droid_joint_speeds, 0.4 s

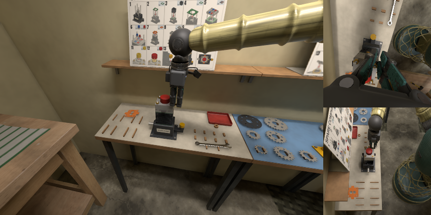R joints 139 33 62 113 -52 -78 -11, 600 -54 221, 0 1 -100, -97 23 0, 12. Torso joints 443. Camera 138 2 509, 82 2 -57, 2 -100 0

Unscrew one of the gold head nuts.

[-0.06, 0.02, 0.07, -0.02, -0.05, -0.05, -0.46, 0.80, -0.001]
